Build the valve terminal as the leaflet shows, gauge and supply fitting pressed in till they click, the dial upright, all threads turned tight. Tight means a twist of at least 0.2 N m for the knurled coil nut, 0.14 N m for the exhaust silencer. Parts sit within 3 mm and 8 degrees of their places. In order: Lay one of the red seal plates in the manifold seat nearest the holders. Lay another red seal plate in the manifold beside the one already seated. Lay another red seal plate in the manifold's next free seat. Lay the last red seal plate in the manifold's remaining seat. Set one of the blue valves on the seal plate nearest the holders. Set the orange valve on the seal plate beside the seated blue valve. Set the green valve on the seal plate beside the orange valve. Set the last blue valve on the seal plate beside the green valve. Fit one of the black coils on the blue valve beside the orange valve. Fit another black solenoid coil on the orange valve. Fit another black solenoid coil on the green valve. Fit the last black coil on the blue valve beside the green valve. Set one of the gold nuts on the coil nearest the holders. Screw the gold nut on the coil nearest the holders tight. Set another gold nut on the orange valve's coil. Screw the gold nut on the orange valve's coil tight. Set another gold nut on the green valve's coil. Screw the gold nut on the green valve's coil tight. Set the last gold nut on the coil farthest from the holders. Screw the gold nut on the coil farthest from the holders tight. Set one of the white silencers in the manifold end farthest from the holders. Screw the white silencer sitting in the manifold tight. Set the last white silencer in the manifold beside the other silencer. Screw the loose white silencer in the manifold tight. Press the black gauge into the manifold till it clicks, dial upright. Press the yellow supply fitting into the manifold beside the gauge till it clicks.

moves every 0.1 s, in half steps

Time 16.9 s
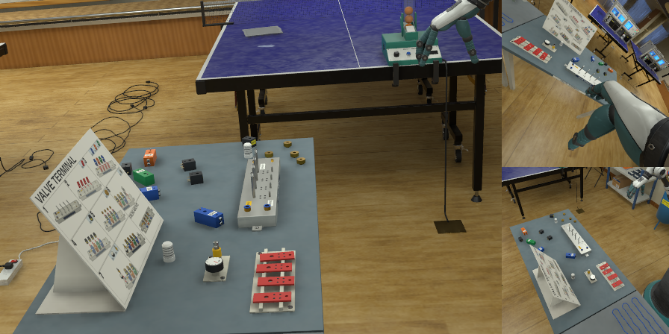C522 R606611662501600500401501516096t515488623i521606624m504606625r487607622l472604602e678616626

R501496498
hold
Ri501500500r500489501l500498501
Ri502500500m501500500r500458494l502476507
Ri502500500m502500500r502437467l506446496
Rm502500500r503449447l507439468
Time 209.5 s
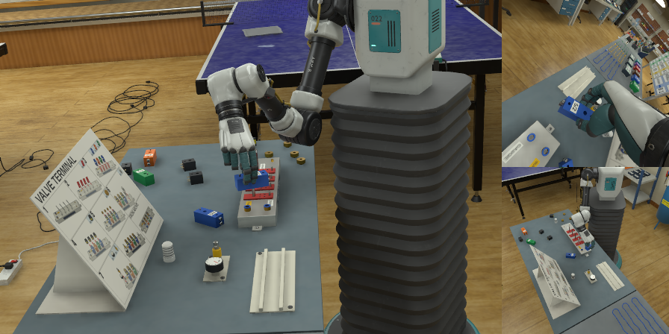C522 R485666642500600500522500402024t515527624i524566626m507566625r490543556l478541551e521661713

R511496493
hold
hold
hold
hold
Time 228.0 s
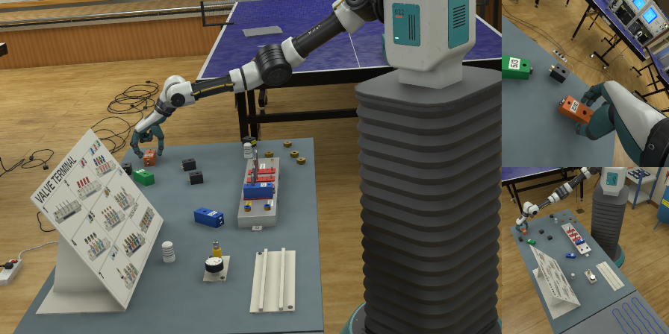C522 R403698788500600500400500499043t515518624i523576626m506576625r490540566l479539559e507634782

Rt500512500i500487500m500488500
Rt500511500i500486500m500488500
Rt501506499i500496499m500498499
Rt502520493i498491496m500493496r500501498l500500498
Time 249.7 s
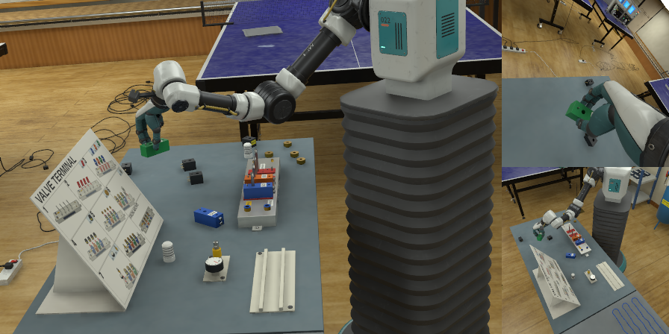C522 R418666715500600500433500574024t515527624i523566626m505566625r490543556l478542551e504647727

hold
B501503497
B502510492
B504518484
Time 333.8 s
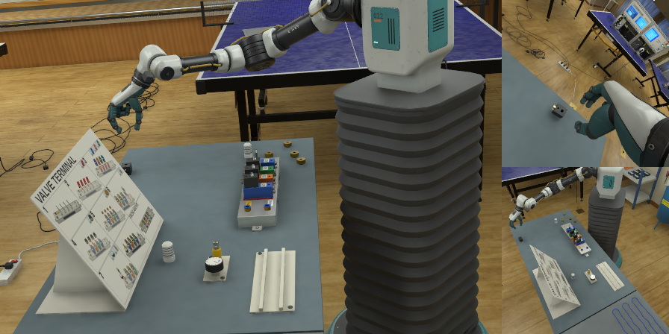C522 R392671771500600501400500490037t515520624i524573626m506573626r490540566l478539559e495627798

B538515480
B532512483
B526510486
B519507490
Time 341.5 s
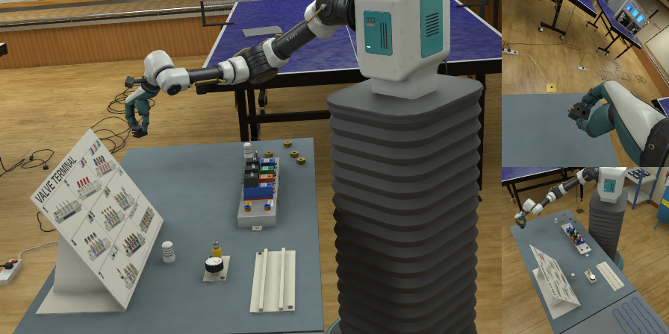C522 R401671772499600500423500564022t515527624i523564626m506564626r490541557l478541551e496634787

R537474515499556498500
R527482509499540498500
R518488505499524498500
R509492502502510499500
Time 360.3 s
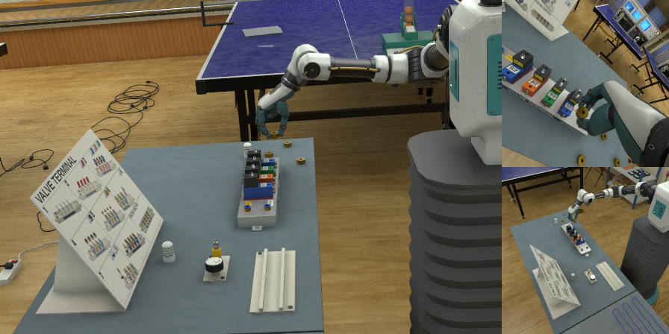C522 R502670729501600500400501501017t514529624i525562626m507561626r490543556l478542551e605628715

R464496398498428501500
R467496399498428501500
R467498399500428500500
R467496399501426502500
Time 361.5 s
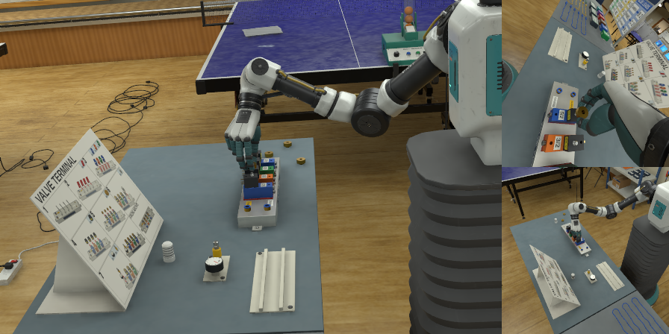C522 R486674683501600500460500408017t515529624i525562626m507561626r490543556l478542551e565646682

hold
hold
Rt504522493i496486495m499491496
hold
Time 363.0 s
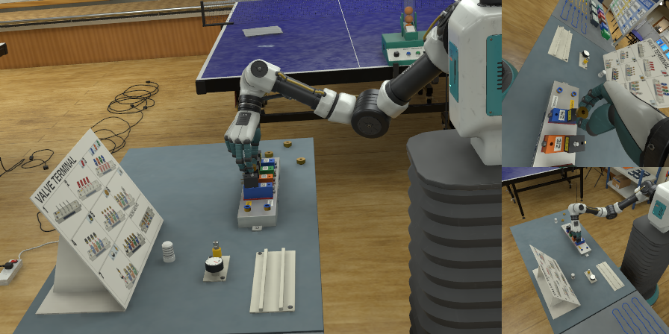C522 R486676682501600500460501408017t515529624i523563626m507561626r490543556l478542551e564646682

R501506498
R503506497
R504506499
R502508499501506502500
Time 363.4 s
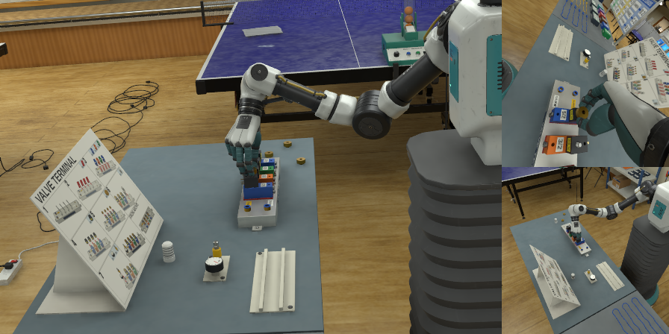C522 R486678682501600500460501408017t515529624i523563626m507561626r490543556l478542551e565647681

R502502499501534502500t502522493i498486495
R502502501500564500500
R502502501500580500500
R502500501500582500500
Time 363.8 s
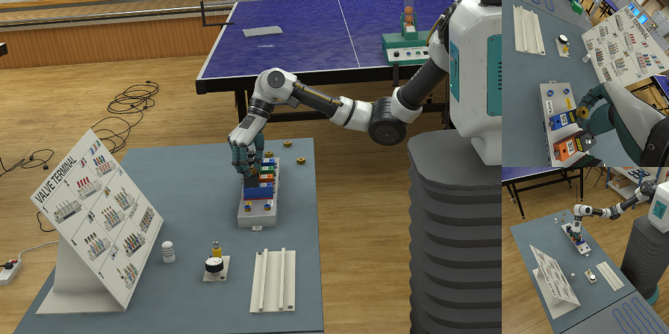C522 R486678682501600500428501431017t514529624i524562626m507561625r490543556l478542551e574652682

R502500501500582500500
R502500501500582500500
R504500501501582502500
R504498501501578502500
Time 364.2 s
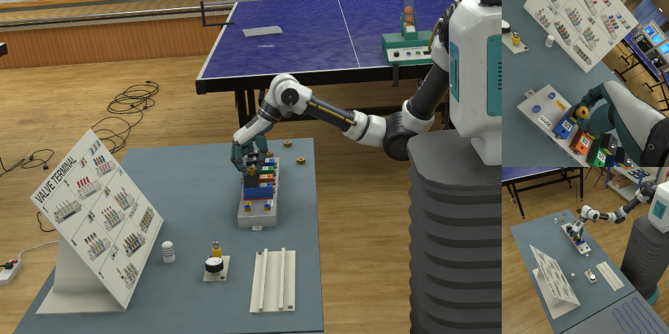C522 R486678683500600500400500490017t514530624i524563626m507561626r490543556l478542551e581660674

R504496501500550500500
R502492501
R502492501
hold
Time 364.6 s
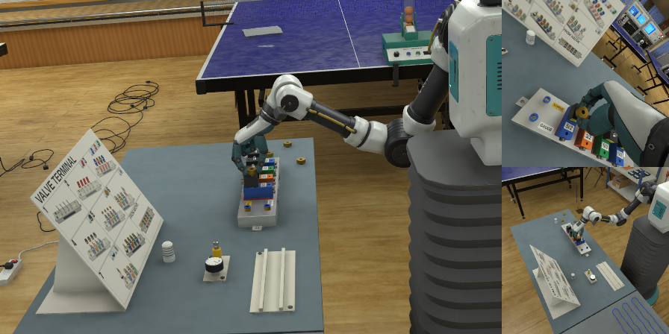C522 R486678683500600499400500505017t515530624i524563626m507561626r490543556l478542551e581662669

hold
Rt501511497i499493498m500495498
Rt500499500i500499500m500499500
Rt500498500i500502500m500502500
R502492499t500496500i499504500m500504500
Rt500490500i499510499m500512499r500499502l500499501
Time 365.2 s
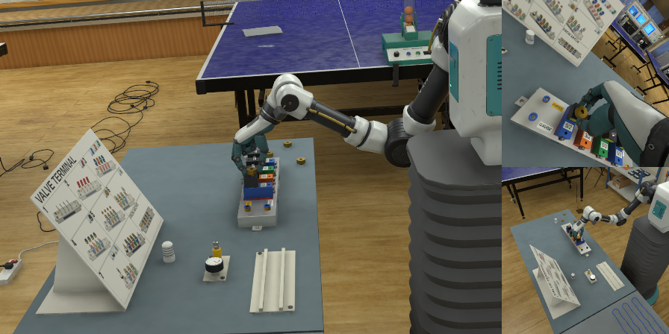C522 R486677683500600500400500505022t515527624i524566626m507564626r490543556l478542551e581662669

Rt500486500i500518498m500517499r500497503l501497503
Rt500489500i500512499m499513499r500499505l500499504
Rr500499503l500499503
Rt500499500i500499500r500501505l500501504
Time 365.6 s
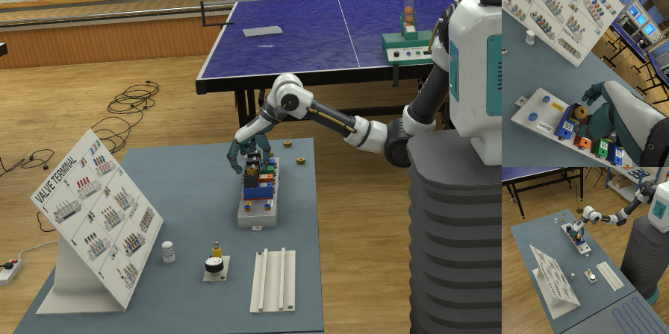C522 R486677683500600500400500505051t515514625i524580625m506579625r490541560l478540555e581662669

Rr500499505l501499504
R497498497r500499505l501499504
R488498495502500499500
R478498489
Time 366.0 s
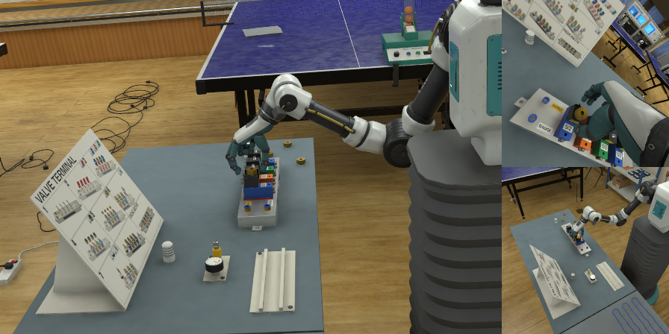C522 R485677683500600500400500505050t515514625i524579625m506580625r490540566l479539559e579662668

R473498484
R471498483
R474496486
R475496492t502507500
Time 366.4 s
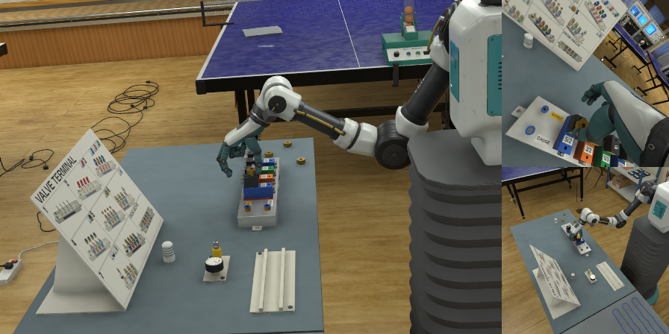C522 R480677680501600500400501505058t514507624i524579625m506580625r490540566l479539559e573661663

R475498500t500511499
R476498511t498513499
R482498519t495514499
R494496524t492511499
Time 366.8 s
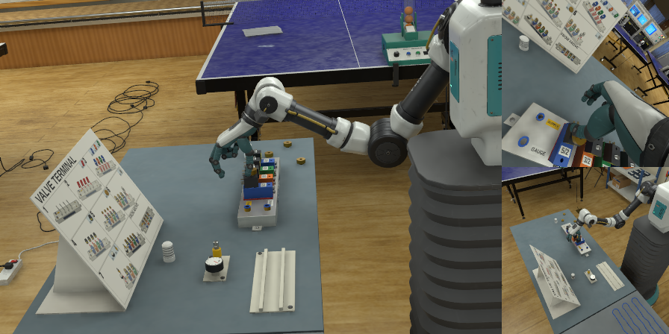C522 R475678681500600500400500506049t523515624i524579625m506580625r490540566l479539559e570659663

R507496525t490506499
R518498520t491500500
R524498512t493496501
R528498503t496493501
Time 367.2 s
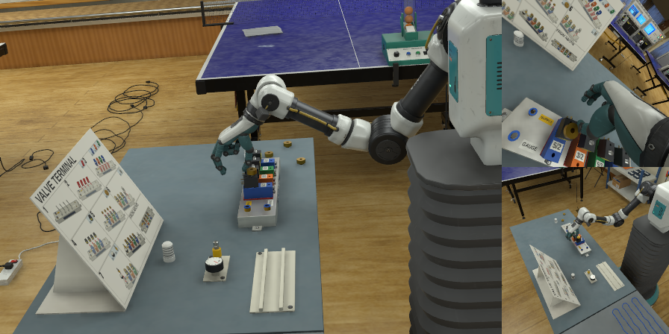C522 R477677685500600500400500505040t511524623i524579625m506580625r490540566l479539559e572659667

R528498495t499491501
R523500486t502489501
R517498479t505489501
R510498475t507491501
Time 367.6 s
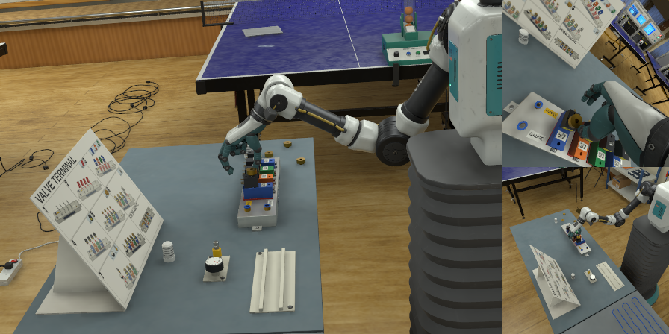C522 R481678684500600501400500505050t507515624i524579625m506580625r490540566l479539559e576661667

R499496473t509495501
R488498478t509499501
R479496485t507503501
R478496494t504506500
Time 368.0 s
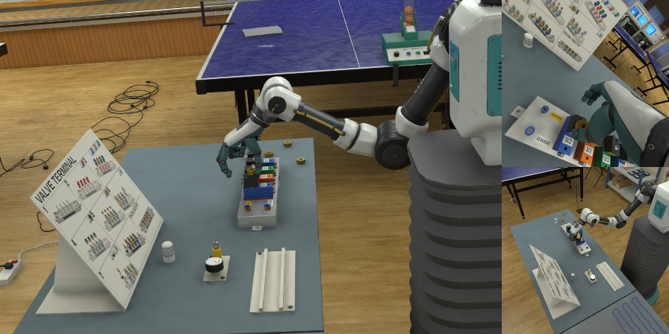C522 R479678680501600501400501505059t517505625i524579625m506580625r490540566l479539559e573661663

R478498502t502509500
R480496510t499512500
R484496517t496512500
R494496522t492512500
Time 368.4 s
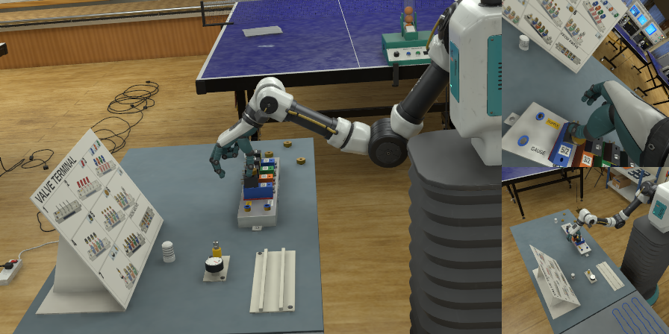C522 R475678681500600500400500505052t525513625i524579625m506580625r490540566l479539559e570659663

R504496524t490508499
R516498521t488502499
R525500514t490497500
R528500505t492492500
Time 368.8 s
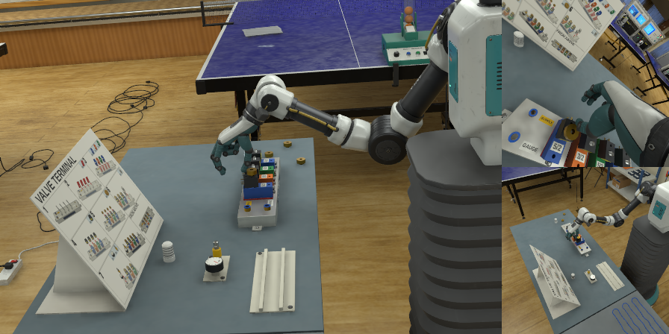C522 R476677685500600500400500506039t516526623i524579625m506580625r490540566l479539559e572659667

R530500496t495489501
R525500487t499486501
R520500480t502486501
R508498477t506489501
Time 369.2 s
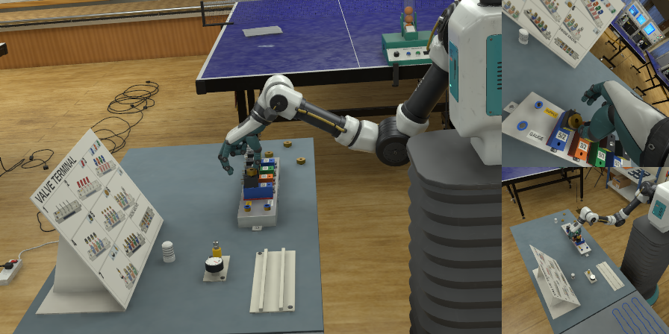C522 R481678684500600501400500505050t506514623i524579625m506580625r490540566l479539559e576661667

R497496474t508494501
R488496478t507499501
R483498484t507503501
R480496495t504506500
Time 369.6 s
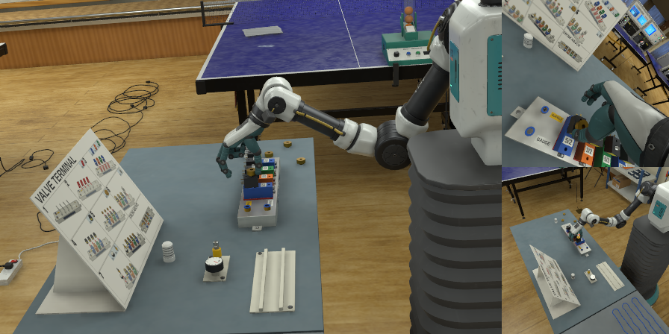C522 R480678680500600500400500505059t515505624i524579625m506580625r490540566l479539559e573661662

R478496502t502509500
R480496510t500512500
R484498517t496514500
R494496522t493513500
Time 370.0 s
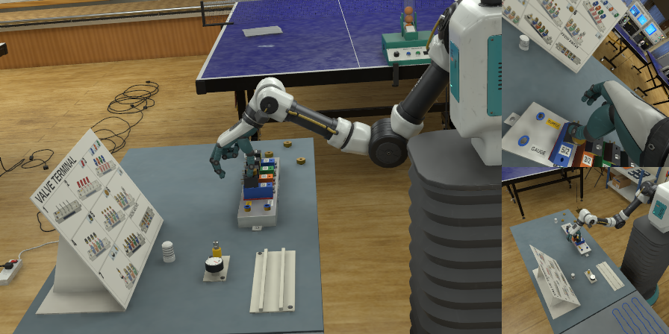C522 R475678681500600500400500506053t525511624i524579625m506580625r490540566l479539559e570659662

R505498526t490510500
R514498523t488504499
R525500516t489498500
R528500505t492493500
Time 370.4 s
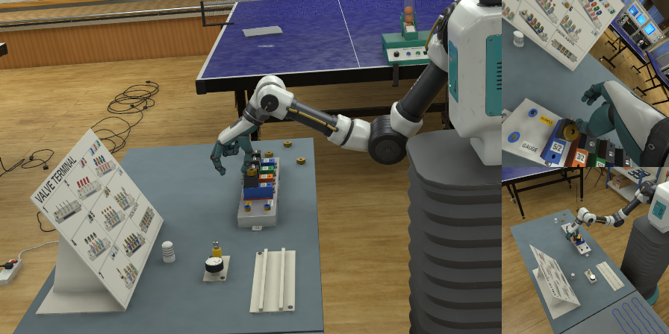C522 R476678685500600500400500505038t514526623i524579625m506580625r490540566l479539559e572659667

R530500496t495490501
R525500487t499487501
R520500480t503487501
R510500475t506489501
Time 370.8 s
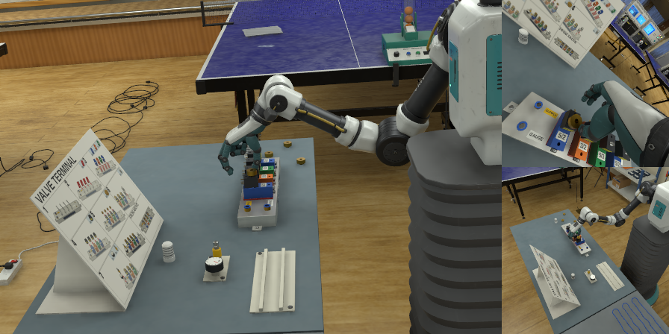C522 R481678685500600501400500505046t506518623i524579625m506580625r490540566l479539559e576661667

R499496473t508493501
R490496478t510497501
R481498484t509502500
R477498492t508506500
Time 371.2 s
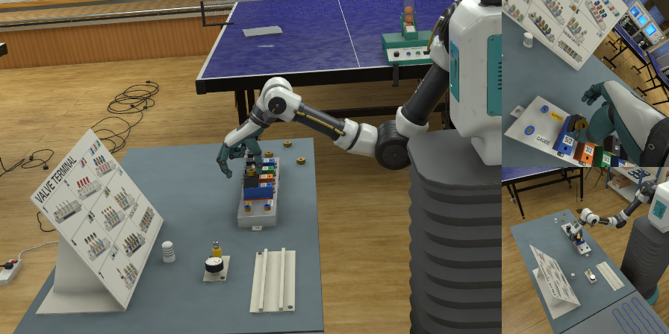C522 R479678680500600501400500505061t514504624i524579625m506580625r490540566l479539559e574661663

R472498497t505510500
R471496506t501512500
R474496519t498513500
R487496530t495511500
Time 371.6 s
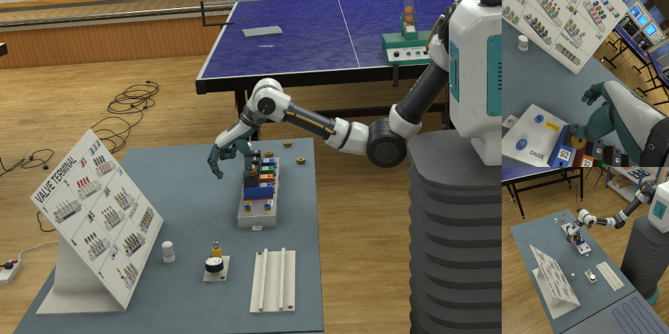C522 R473678681500600500400500505050t521514624i524579625m506580625r490540566l479539559e569658662

R504496532t495506500
R521496525t496500500
R532496512t498496500
R534496497
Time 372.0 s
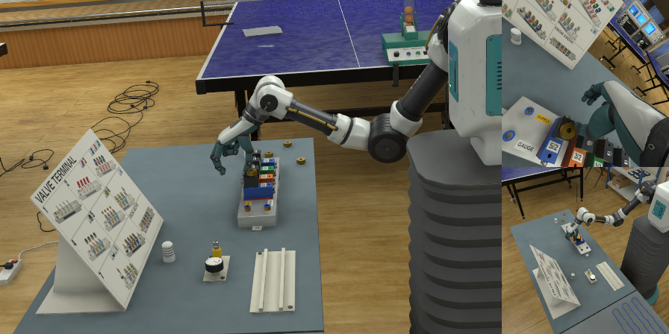C522 R476678687500600501400500505045t515520624i524579625m506580625r490540566l479539559e572658668

R531496483t500494500
R523498477
R516498473t504495501
R516498473t506496501
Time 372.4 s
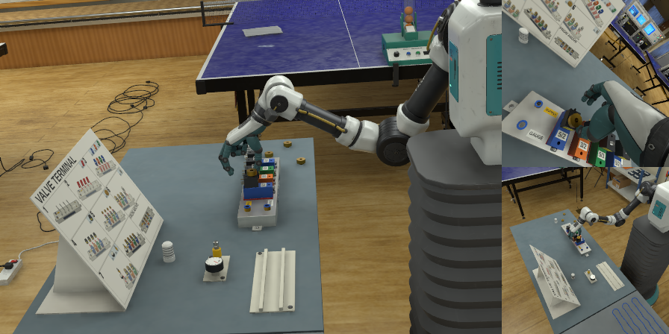C522 R481678685500600501400500505049t510515624i524579625m506580625r490540566l479539559e576661667

R520496474t508498501
R525496485t506501500
R525496500t501502500
R518494505t498502500
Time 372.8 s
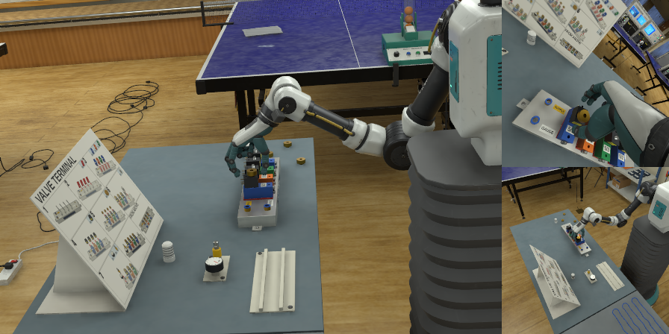C522 R485678681500600501400500505052t518512624i524579625m506580625r490540566l479539559e580663666

R509494504t497502500
hold
hold
hold
